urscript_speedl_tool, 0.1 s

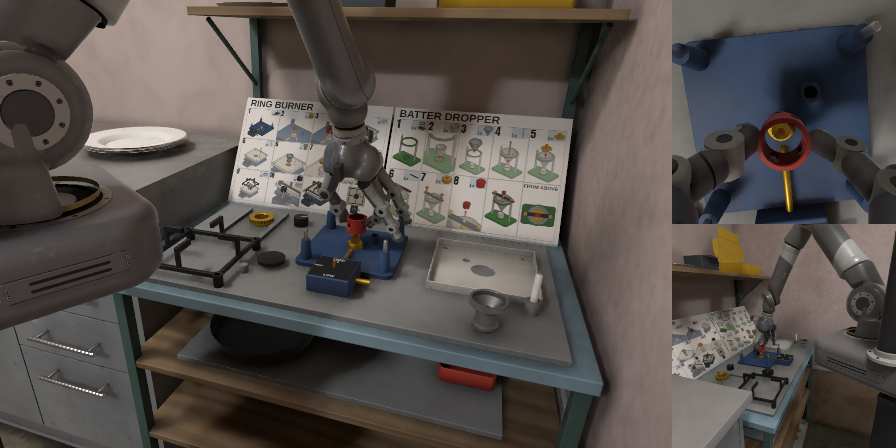R 49 355 877, 12 97 23, 89 0 -45, 35, tips 0 -30 175, 30 95 176, 0 28 177, -30 99 175. Base. Camera 1231, 1 39 92, 100 -2 0

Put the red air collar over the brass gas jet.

speedl(in_tool([-0.001, -0.007, 0.011, 0.00, 0.00, 0.00]), a=5)
rq_move(222)
set_thumb([0.000, 0.000, 0.000])
set_index([0.000, 0.000, 0.000])
set_middle([0.000, 0.000, 0.000])
set_ring([0.000, 0.000, 0.000])
set_base([0.000, 0.000, 0.00])
